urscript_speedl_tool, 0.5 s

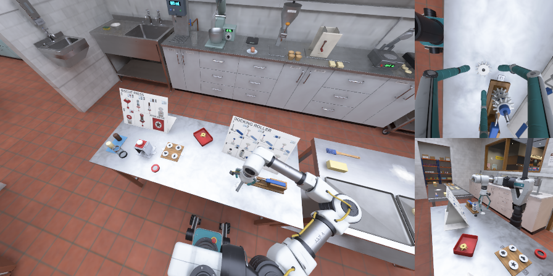R 206 886 244, 0 100 0, 59 0 81, 79, tips 0 -46 199, 40 23 199, -40 23 199. Camera 951, 0 83 55, 100 0 0

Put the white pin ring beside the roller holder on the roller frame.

speedl(in_tool([0.001, -0.001, 0.051, -0.01, 0.00, 0.12]), a=5)
rq_move(140)
set_thumb([0.000, 0.000, 0.000])
set_index([0.000, 0.000, 0.000])
set_middle([0.000, 0.000, 0.000])
